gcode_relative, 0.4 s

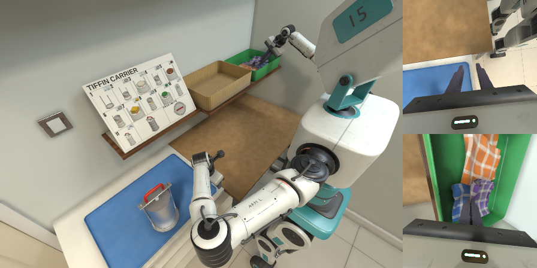R 658 -536 365, 54 -7 -84, 83 -10 55, 3. L 352 279 115, 0 -31 -95, -100 0 0, 38. Base. Camera 30 641 900, 54 -49 -69, -70 -71 -5

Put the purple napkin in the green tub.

T1 G91 G1 X-5.4 Y1.0 Z6.6 A0.0 B0.0 C0.0 S28.0
